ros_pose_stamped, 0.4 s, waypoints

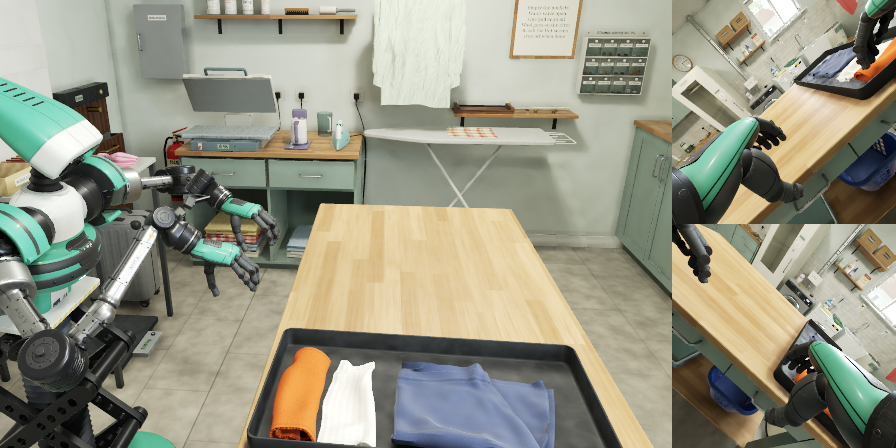R 523 -98 289, 20 4 -98, 96 20 21, 70, tips 14 4 125, 21 89 125, 4 89 126, -13 89 122, -27 90 109. L 524 139 290, 34 -7 -94, -91 21 -35, 70, tips 15 -4 125, 21 -90 125, 4 -89 125, -13 -90 121, -27 -88 109. Base. Camera 849 -1195 879, -8 93 -37, 100 9 0
right_pose: {position: {x: 0.5228, y: -0.0981, z: 0.2887}, orientation: {x: 0.629, y: 0.771, z: 0.078, w: 0.068}}
right_gripper: {position: 0.0700}
right_thumb: {thumb_x: 0.0145, thumb_y: 0.0039, thumb_z: 0.1247}
right_index: {index_x: 0.0214, index_y: 0.0891, index_z: 0.1253}
right_middle: {middle_x: 0.0036, middle_y: 0.0888, middle_z: 0.1257}
right_ring: {ring_x: -0.0127, ring_y: 0.0895, ring_z: 0.1218}
right_little: {little_x: -0.0270, little_y: 0.0905, little_z: 0.1087}
left_pose: {position: {x: 0.5236, y: 0.1390, z: 0.2899}, orientation: {x: -0.613, y: 0.770, z: -0.137, w: 0.112}}
left_gripper: {position: 0.0702}
left_thumb: {thumb_x: 0.0147, thumb_y: -0.0043, thumb_z: 0.1247}
left_index: {index_x: 0.0206, index_y: -0.0897, index_z: 0.1252}
left_middle: {middle_x: 0.0038, middle_y: -0.0893, middle_z: 0.1251}
left_ring: {ring_x: -0.0128, ring_y: -0.0895, ring_z: 0.1214}
left_little: {little_x: -0.0270, little_y: -0.0882, little_z: 0.1094}
base: {forward: 0.0000, left: 0.0000, turn_left: 0.000}

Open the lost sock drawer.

right_pose: {position: {x: 0.5233, y: -0.0983, z: 0.2880}, orientation: {x: 0.629, y: 0.771, z: 0.079, w: 0.068}}
right_gripper: {position: 0.0696}
right_thumb: {thumb_x: 0.0146, thumb_y: 0.0040, thumb_z: 0.1247}
right_index: {index_x: 0.0210, index_y: 0.0884, index_z: 0.1259}
right_middle: {middle_x: 0.0037, middle_y: 0.0885, middle_z: 0.1258}
right_ring: {ring_x: -0.0128, ring_y: 0.0891, ring_z: 0.1220}
right_little: {little_x: -0.0271, little_y: 0.0919, little_z: 0.1086}
left_pose: {position: {x: 0.5232, y: 0.1376, z: 0.2895}, orientation: {x: -0.614, y: 0.770, z: -0.135, w: 0.108}}
left_gripper: {position: 0.0700}
left_thumb: {thumb_x: 0.0147, thumb_y: -0.0044, thumb_z: 0.1248}
left_index: {index_x: 0.0205, index_y: -0.0895, index_z: 0.1256}
left_middle: {middle_x: 0.0038, middle_y: -0.0889, middle_z: 0.1254}
left_little: {little_x: -0.0278, little_y: -0.0918, little_z: 0.1080}
base: {forward: -0.0278, left: 0.0498, turn_left: 0.006}
